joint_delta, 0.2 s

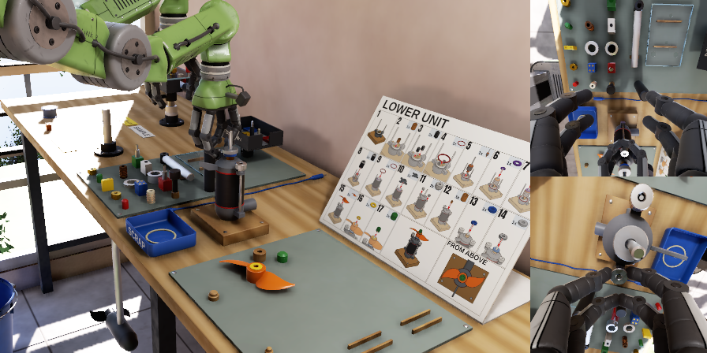R joints -31 35 20 44 138 123 -28, 566 89 151, 0 0 -100, -96 -28 0, 14, tips 18 -14 145, 18 16 146, -18 5 142, -18 -5 141. L joints 5 2 63 49 119 149 -66, 550 239 224, 0 0 -100, 100 0 0, 65, tips 19 41 146, 18 -41 147, -18 -41 147, -18 41 147. Torso joints 817. Base. Camera 21 -906 555, 52 77 -38, 84 -55 4

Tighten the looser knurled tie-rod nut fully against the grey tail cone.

R499508490501501499556486t500533480i500454467m500465474r500534474 L500499501501500500499499t500500500i500500500m500499500r500500500 B500500500
